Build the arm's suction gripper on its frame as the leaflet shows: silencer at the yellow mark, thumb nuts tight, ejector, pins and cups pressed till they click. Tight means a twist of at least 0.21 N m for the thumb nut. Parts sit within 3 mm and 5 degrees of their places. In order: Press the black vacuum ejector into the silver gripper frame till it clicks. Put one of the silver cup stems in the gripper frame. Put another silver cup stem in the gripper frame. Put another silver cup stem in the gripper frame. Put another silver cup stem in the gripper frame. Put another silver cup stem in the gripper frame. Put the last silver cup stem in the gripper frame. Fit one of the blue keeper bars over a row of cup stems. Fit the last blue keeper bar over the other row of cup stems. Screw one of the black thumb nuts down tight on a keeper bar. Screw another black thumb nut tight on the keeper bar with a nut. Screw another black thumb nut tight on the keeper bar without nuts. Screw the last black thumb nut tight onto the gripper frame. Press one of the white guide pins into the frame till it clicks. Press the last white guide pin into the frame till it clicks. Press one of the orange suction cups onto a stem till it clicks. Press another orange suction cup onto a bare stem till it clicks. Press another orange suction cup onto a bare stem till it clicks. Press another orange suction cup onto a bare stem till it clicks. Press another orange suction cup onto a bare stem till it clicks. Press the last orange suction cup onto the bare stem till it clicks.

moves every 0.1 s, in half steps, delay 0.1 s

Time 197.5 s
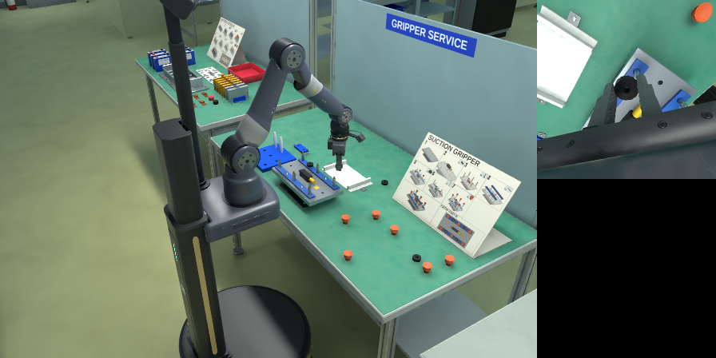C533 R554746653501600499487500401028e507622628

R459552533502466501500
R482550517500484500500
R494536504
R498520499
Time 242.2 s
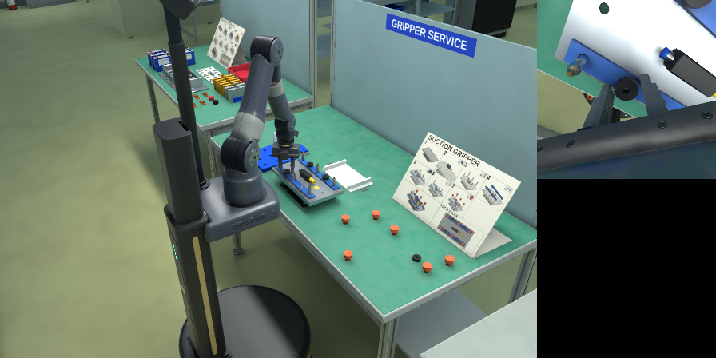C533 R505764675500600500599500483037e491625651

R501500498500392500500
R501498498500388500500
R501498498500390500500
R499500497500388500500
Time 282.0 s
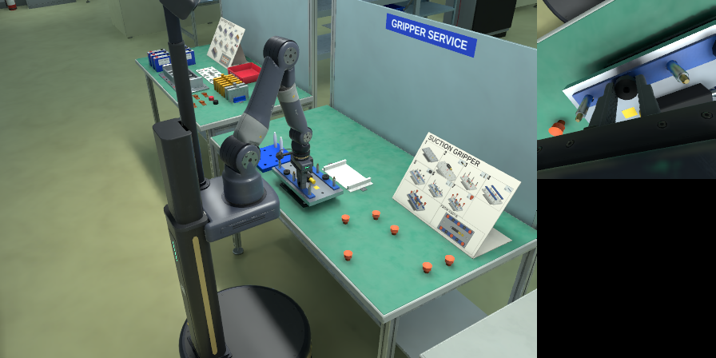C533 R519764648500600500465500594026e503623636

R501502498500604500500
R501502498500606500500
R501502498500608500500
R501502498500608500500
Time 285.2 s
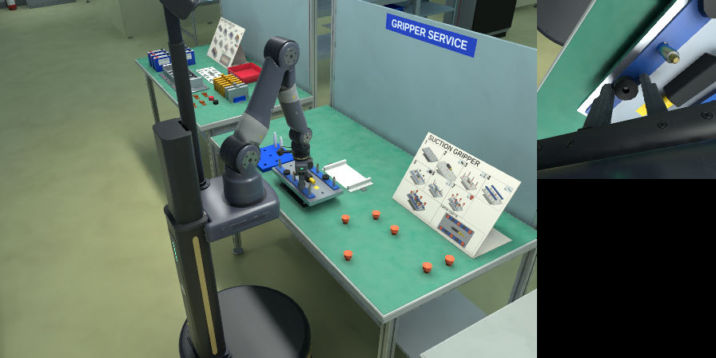C533 R519764648501600500505500600036e503623636

R501500498500388500500
R501500498500390500500
R498500499500390500500
R498498499498388499500
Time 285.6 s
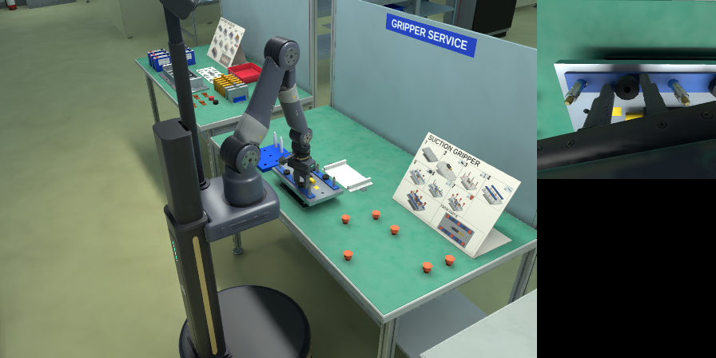C533 R519764648500600500422500563036e504623636

R501498498498388499500
R501500498500388500500
R501500498500388500500
R498500499500388500500
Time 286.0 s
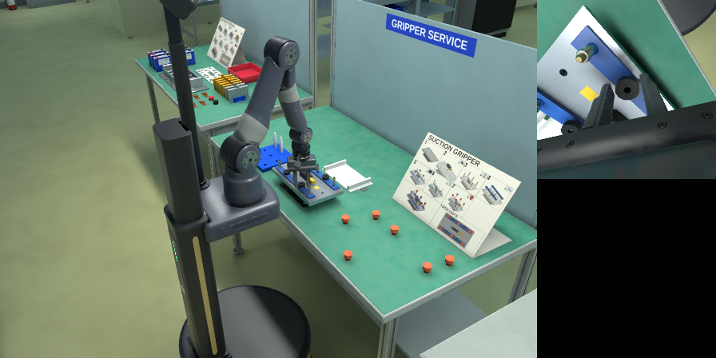C533 R519764648500600500401500484036e503623636

R500498500500386500500
R501500498500388500500
R501500498500388500500
R498500499500390500500
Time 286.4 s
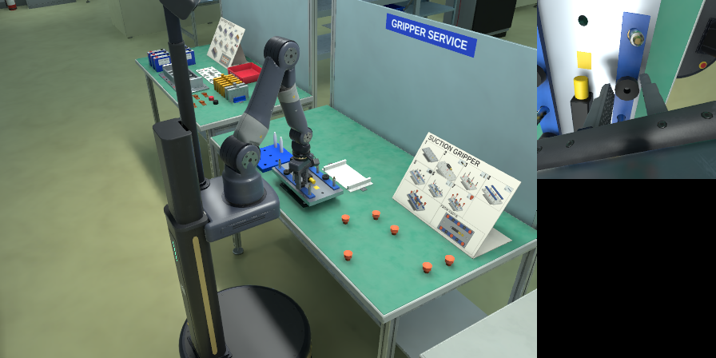C533 R519764648500600500439500421036e503623636

R498498499500398500500
R501498498500438500500
R501500498500478500500
hold
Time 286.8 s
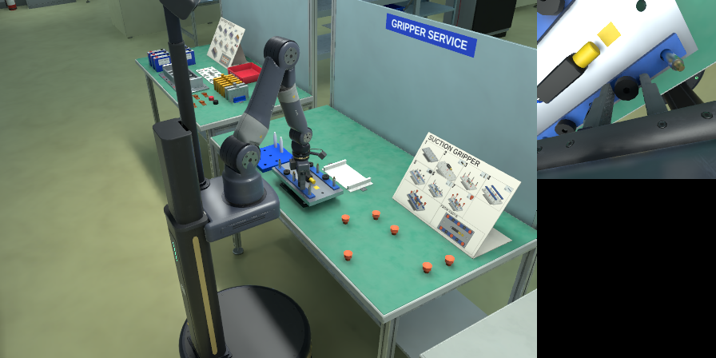C533 R519764648500600500514500401036e503623636

hold
R501498498502500501463
hold
hold
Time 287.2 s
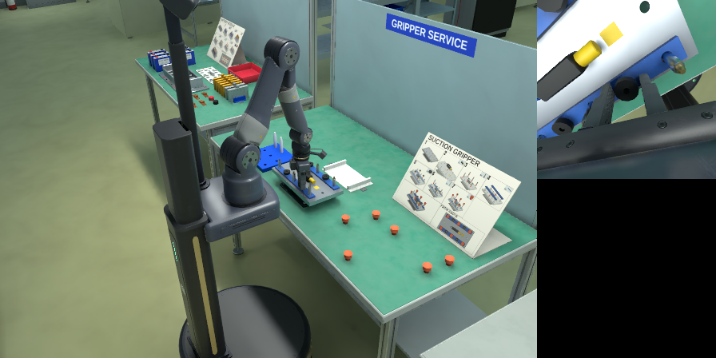C533 R519764648500600500516500401036e504623636

R499500497
R499500497500508500500
R499500497500548500500
R499500497500590500500
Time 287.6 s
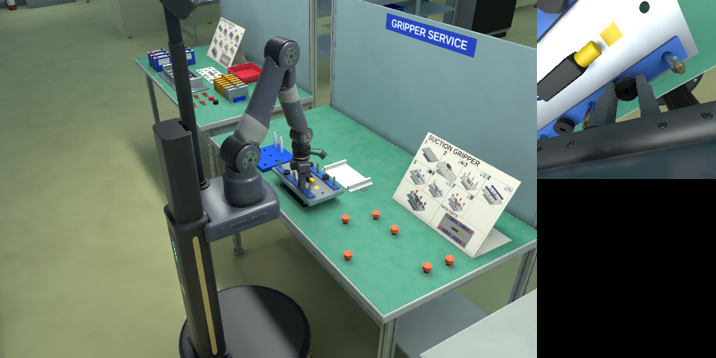C533 R519764648500600500513500401026e504623636

R499500497500608500500
R498500499500612500500
R498500499500610500500
R500500500500610500500
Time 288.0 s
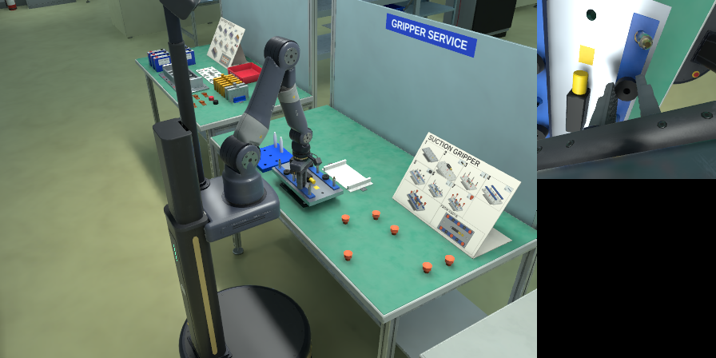C533 R519764648500600500451500413026e503623636

R500500500500614500500
R500500500500612500500
R500500500500610500500
R500500500500614500500
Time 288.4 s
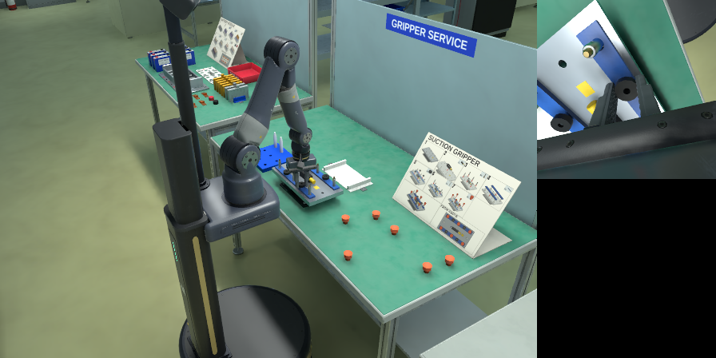C533 R519764647500600500401500489026e503623636

R502500501500614500500
R502500501502612501500
R502500501502610501500
R502500501502612501500
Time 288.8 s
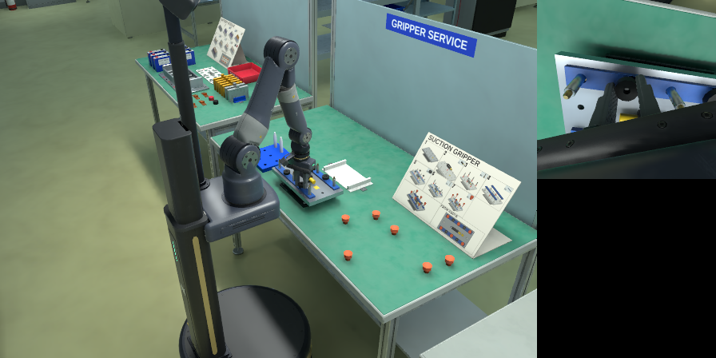C533 R519764648500600500419501559026e503623636

R502500501502612501500
R503500499502612501500
R503500499502612501500
R503500499502614501500
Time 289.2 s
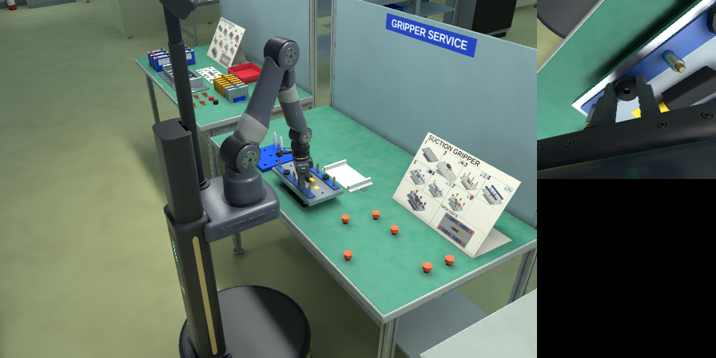C533 R519764648500600500501500600026e503623636

R503500499501612498500
R503500497501610498500
R503500497501610498500
R503500497501614498500
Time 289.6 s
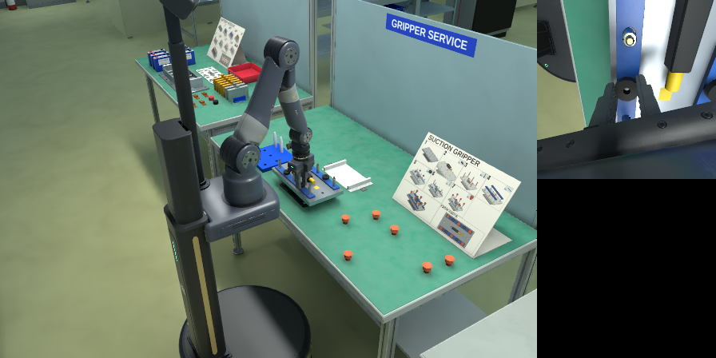C533 R519764648500600500576500565026e503623636

R503500497501612498500
R501500496501610498500
R501500496500612500500
R501500496500604500500
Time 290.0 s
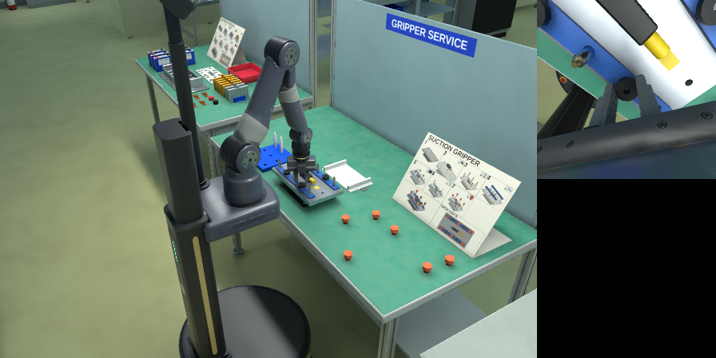C533 R519764648500600500599500486026e504623636

R501500496501562498500
R499500496500524500500
hold
hold
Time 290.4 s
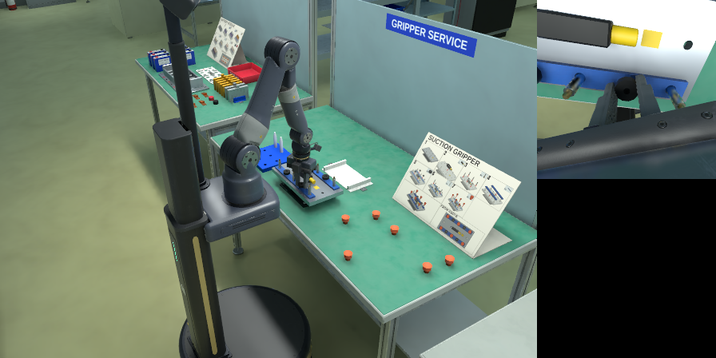C533 R519764648500600500580501440026e504623636

R499500496498498499510
hold
hold
hold
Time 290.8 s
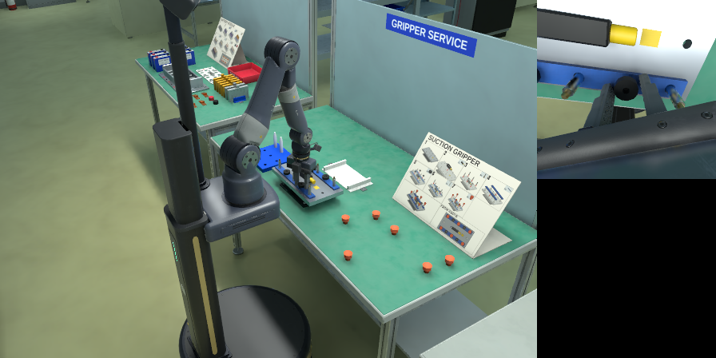C533 R519764648500600500580500440036e504623636

R500498500502492501500
R500498500502454501500
R501500498501412498500
R501500498501392498500
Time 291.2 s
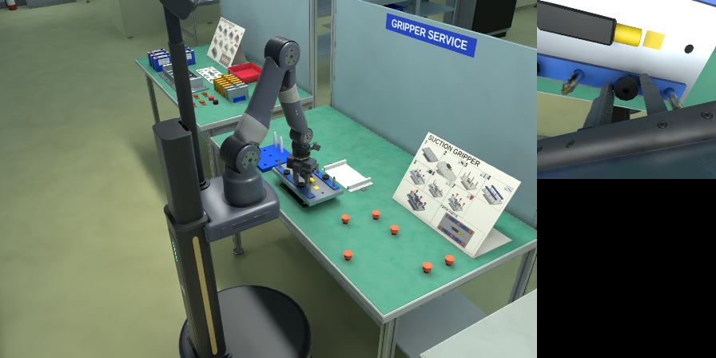C533 R519764648500600500588500453036e504623636

R498500499500388500500
R498500499500390500500
R500500500500390500500
R501498498500388500500
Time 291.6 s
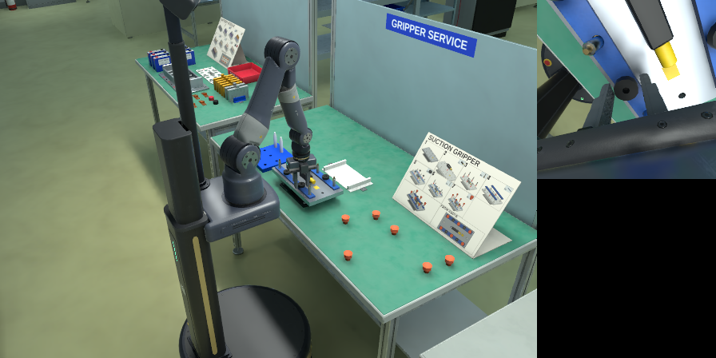C533 R519764648500600500597500523036e504623636

R501498498500390500500
R499500497500390500500
R500500500500390500500
R500500500500388500500
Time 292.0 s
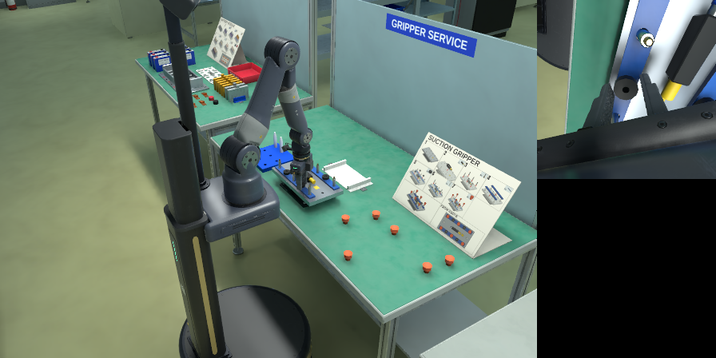C533 R519764648500600500538500592036e504623636

R501498498500388500500
R501498498500388500500
R501500498500390500500
R500500500500388500500
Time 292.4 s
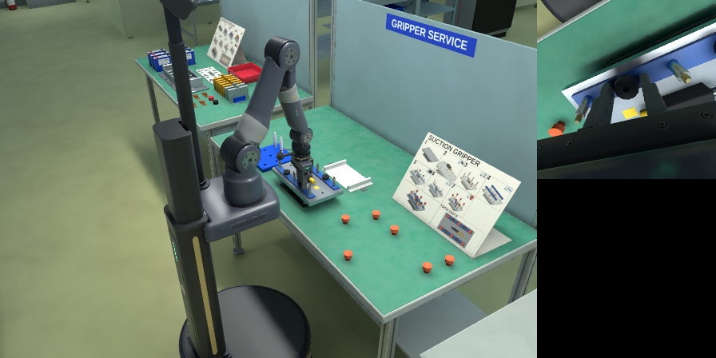C533 R519764648500600500456500590036e504623636

R498500499500390500500
R498498499501388498500
R501498498501388498500
R501500498500388500500
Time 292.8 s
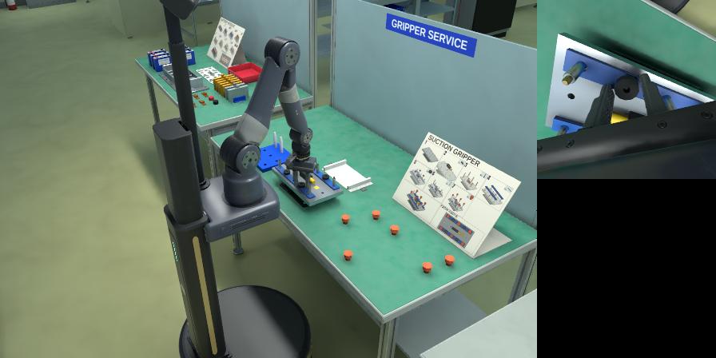C533 R519764648500600500404500527036e504623636

R501500498500388500500
R501500498500388500500
R499498497500390500500
R498500499500386500500
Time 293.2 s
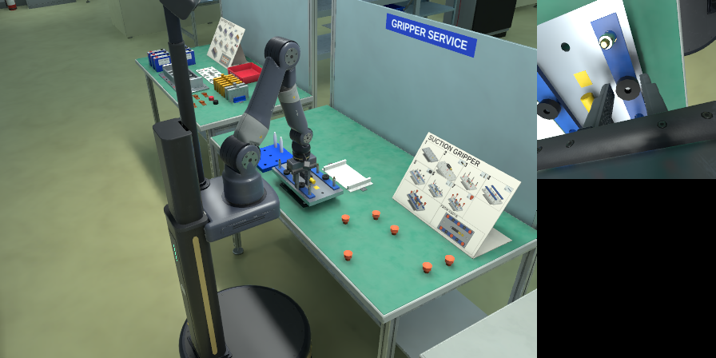C533 R519764648500600500411500455036e504623636

R500500500500388500500
R500500500500390500500
R501498498501398498500
R501498498501438498500
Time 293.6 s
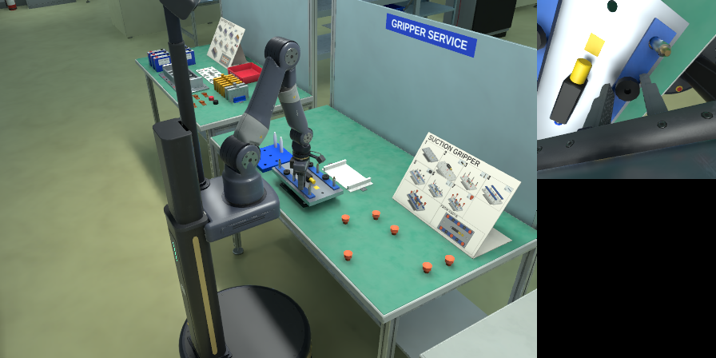C533 R519764648500600500476500403036e504623636

R501500498500476500500
hold
hold
R498498499500502500463
